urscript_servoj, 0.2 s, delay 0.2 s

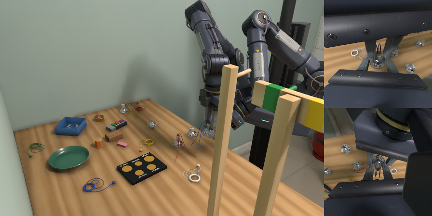R joints -8 46 24 89 -39 64 -111, 487 -43 156, 0 0 -100, 35 94 0, 25. L joints -69 73 -61 122 -37 -56 53, 490 -43 124, 62 -53 -57, -65 -76 0, 44. Torso joints 533. Base. Camera 1238 375 606, -68 -60 -42, -66 75 0
servoj([-0.1319, 0.7965, 0.4146, 1.5553, -0.6888, 1.1164, -1.9350]) # right
rq_move(198) # right
servoj([-1.2056, 1.2722, -1.0627, 2.1280, -0.6436, -0.9851, 0.9187]) # left
rq_move(152) # left
set_torso([0.533])
set_base([0.000, 0.000, 0.0000])

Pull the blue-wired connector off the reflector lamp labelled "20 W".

servoj([-0.1301, 0.7965, 0.4171, 1.5551, -0.6889, 1.1180, -1.9436]) # right
rq_move(255) # right
rq_move(175) # left
set_base([0.000, 0.000, 0.0002])
